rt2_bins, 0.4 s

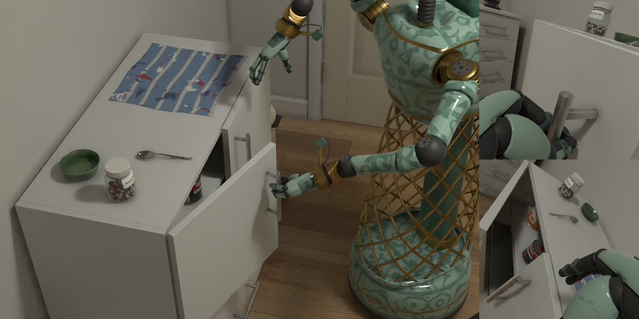R 436 -126 955, 0 0 -100, 100 0 0, 81, tips 13 -10 103, 18 89 104, 3 90 105. L 541 59 756, 36 -79 -50, -91 -42 0, 0, tips 12 -40 102, 18 -41 105, 4 -38 103. Camera 1271 1393 2129, -33 -69 -64, -88 46 -5

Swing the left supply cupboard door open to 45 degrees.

0 128 128 128 128 128 128 0 128 128 128 128 128 128 128 128 128 115 187 128 128 127 104 255 128 129 129 128 128 128 128 128 128
